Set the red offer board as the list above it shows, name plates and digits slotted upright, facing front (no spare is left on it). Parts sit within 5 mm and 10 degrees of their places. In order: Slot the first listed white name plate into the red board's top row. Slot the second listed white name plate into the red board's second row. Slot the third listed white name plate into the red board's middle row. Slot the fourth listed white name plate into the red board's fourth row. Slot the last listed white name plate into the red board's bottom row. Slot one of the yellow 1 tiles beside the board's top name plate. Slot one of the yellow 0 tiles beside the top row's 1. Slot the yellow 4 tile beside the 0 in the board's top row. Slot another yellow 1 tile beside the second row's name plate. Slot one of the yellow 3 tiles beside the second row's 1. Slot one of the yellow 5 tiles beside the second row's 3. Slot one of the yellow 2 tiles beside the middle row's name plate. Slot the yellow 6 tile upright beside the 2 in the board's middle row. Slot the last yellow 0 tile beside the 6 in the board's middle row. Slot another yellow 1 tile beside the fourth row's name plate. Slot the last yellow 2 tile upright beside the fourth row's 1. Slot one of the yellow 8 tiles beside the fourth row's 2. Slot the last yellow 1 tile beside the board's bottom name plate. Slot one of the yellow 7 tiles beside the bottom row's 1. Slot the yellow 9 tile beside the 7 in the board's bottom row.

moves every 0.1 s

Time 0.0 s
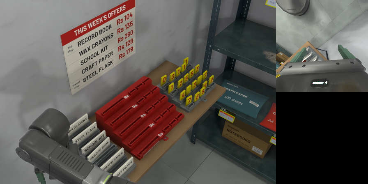C543 R443713382500600500403500477110e516661325

R501499499
B502499502
B507496506
B513493512
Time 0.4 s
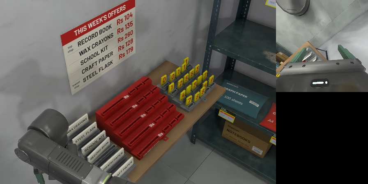C543 R442713382500600500403500476110e516661326

B520489518
B527486524
B533482529
B539480534
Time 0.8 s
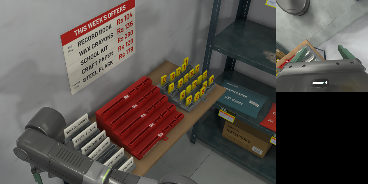C543 R440713383500600500405500468110e518661332

B544478539
B549475543
B552473546
B556472550
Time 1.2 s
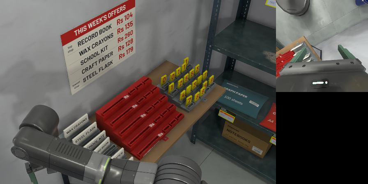C543 R436713385500600500410500456110e519661344

B559471552
B562469554
B563469555
B564469557
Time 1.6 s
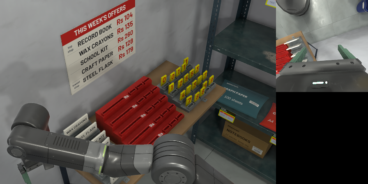C543 R430713387500600500418500443110e519661360

B564469556
B563469555
B561469554
B559470553
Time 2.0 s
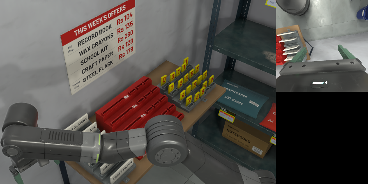C543 R423713387500600500430500429110e515661376

B556472550
B552474546
B548476542
B543478538
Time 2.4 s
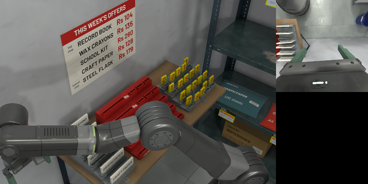C543 R417713387500600500440500420110e510661389

B538481534
B532483529
B526486523
B519489517
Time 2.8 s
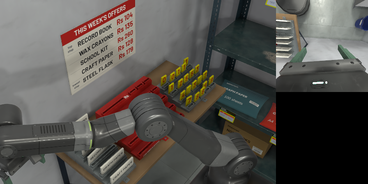C543 R414713386500600500447500416110e507661396

B513493511
B506497506
hold
hold
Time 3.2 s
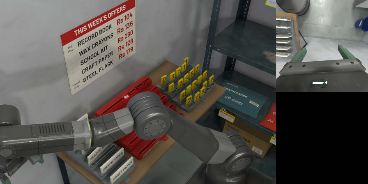C543 R414713386500600500448500414110e506661398

hold
hold
R506502507500496500460
R511507513500492500460
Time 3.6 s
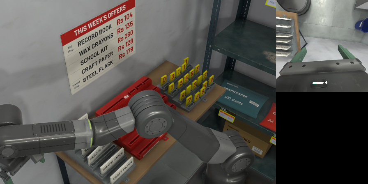C543 R415714388500600500452500412110e506660399

R518512525500485500460
R524517534500478500460
R528520540500474501460
R529521541500472500460
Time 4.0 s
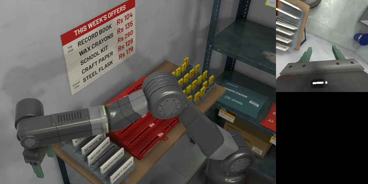C543 R425722403500600500484500401064e516650406

R529522542500471500460
R528522542500471500464
R529522541500471500500
R528523541500471500500
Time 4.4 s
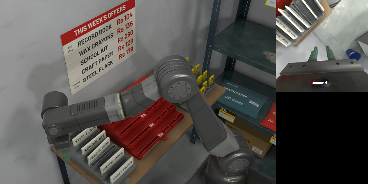C543 R437733421500600499527500404019e524643415

R528523541501471500500
R528523541501471500500
R528524541500472500500
R528525540500473500500
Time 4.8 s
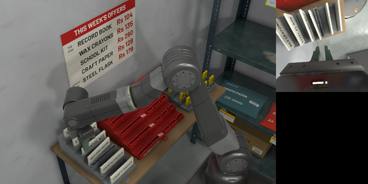C543 R449744439500600499565500424018e528640422

R527525538500477500500
R525524535501482500500
R518520525501490500500
R510514514500496500500
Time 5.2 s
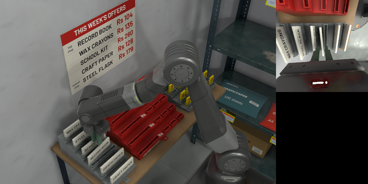C543 R458753451500600500580500440018e529640428

R505507506
hold
R501499500
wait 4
R502499499
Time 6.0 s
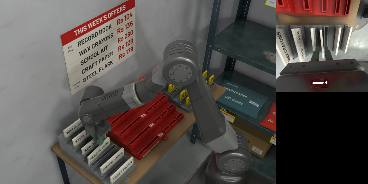C543 R459755452500600500580500441018e528640428

hold
hold
hold
R500511499
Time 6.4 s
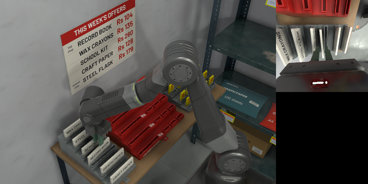C543 R459755452500600500580500441018e529640428

R500522498501500501500
R500525499
R501520500
R502513500
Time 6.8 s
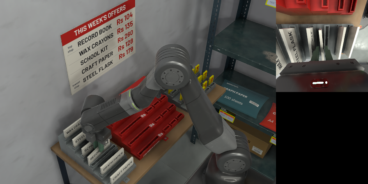C543 R458766451500600501580501441018e523643428

R501505500
hold
hold
R502499500500500500482
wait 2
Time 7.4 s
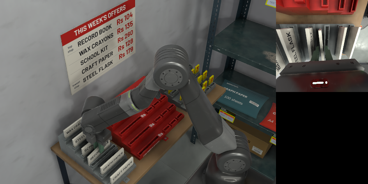C543 R459766451500600501580501441010e522644428

hold
hold
hold
R501492500
R501484500
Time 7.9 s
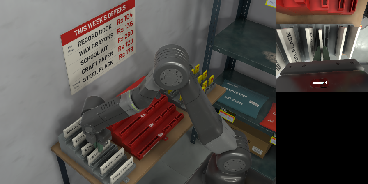C543 R458765451500600501580501440007e523643428

R501470501
R502460503
R505458514500501500500
R508463528500502500500
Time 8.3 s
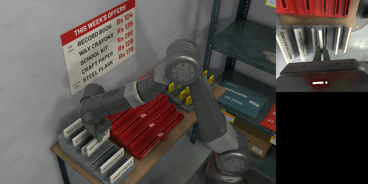C543 R459752453499600501580501440007e531638429

R511472539500503500500
R512479544500502500500
R512486547500502500500
R512489548500502500500
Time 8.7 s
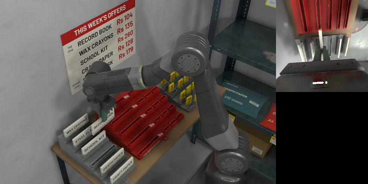C543 R464740472499600500578501437007e536637435

R513493548500502500500
R513496548501502500500
R513500547501502500500
R512503542
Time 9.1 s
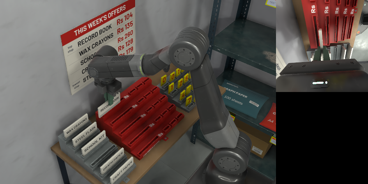C543 R469739491499600500576501435007e536638444

R508505529500501500500
R505507516
R502504506
hold
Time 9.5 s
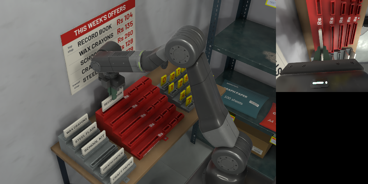C543 R472741502499600500576500434007e535640449

hold
hold
hold
R501503499
R501507499500500499500
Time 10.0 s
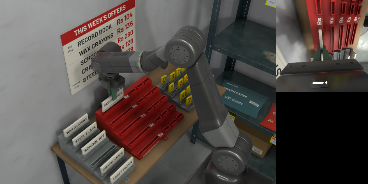C543 R472743502500600500575500434007e534640449

R501510499
R501510499
R501507500
R501503500
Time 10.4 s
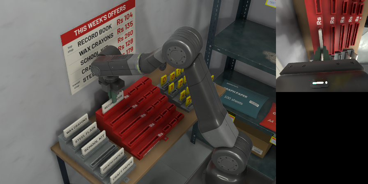C543 R471746502500600500576500434007e533642450

hold
hold
R501500499500500500515
hold
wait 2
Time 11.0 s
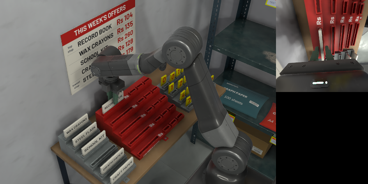C543 R472747502500600500576500434022e532642450

hold
R501499500
hold
hold
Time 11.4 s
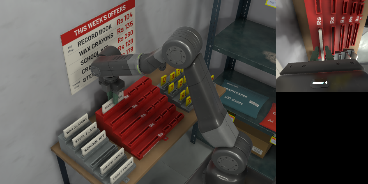C543 R472747502500600500576500434022e532642450

hold
hold
hold
R501493500
R500486499
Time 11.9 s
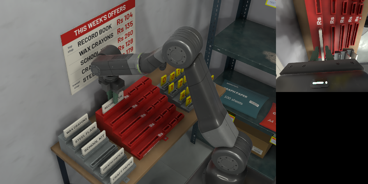C543 R471745502500600500576500434022e533641450

R494477494
R485474487
R474482479
R465494474
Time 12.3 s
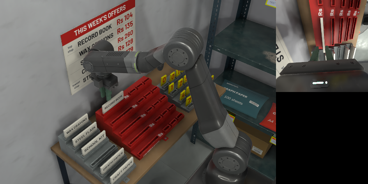C543 R463737496500600500576500434022e533641446

R462502471
R462506471
R463509471
R464512472
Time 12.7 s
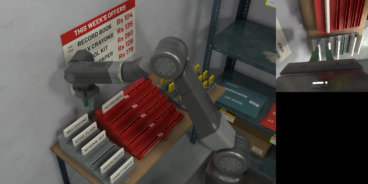C543 R446740483501600500576499434022e522646443

R466514474500501501500
R471515477
R481514485
R490511492
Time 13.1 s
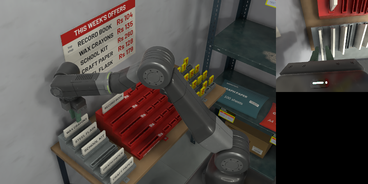C543 R434746475501600500575500434022e513652439

R497505497
hold
hold
hold
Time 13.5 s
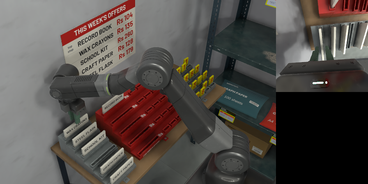C543 R434747475500600500575500434022e512653439

R501507501500499500500
R502515501
R502517501
R501512500
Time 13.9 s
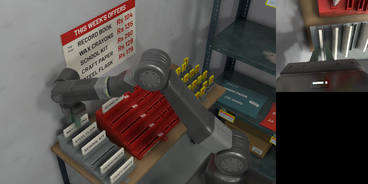C543 R434753475500600500575500434022e510655440

R501507500
hold
hold
R502498500500500501478
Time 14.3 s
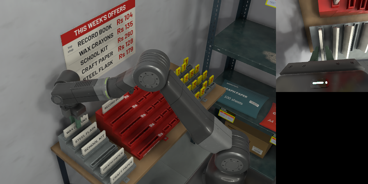C543 R434755475500600500575500434022e510655440

hold
hold
hold
hold
hold
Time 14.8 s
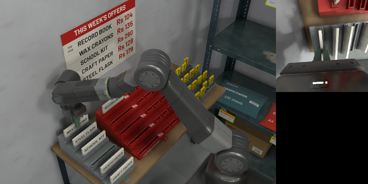C543 R434754475500600500575500434007e510655440

R501491500
R502481501
R506466502
R511456504
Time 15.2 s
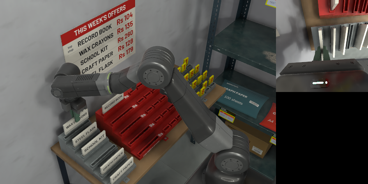C543 R435744475499600500575501434007e513652439

R521453508
R530458513
R540469517
R547482519
